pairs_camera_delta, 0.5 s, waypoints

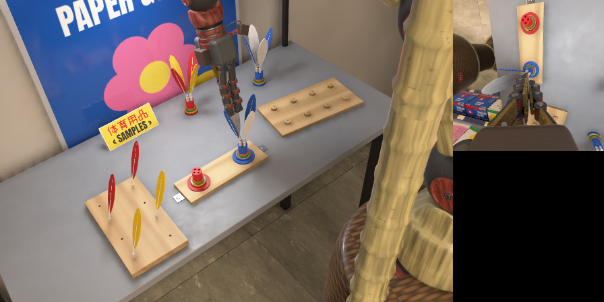R 12 -106 1135, 25 83 50, -56 -29 77, 0. Base. Camera 873, -7 -71 -70

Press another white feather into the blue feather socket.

position x=-1 y=+1 z=+1 rotation rx=+0.3 ry=+0.2 rz=+0.5 | base forward=+0 left=+0 turn_left=+0.0
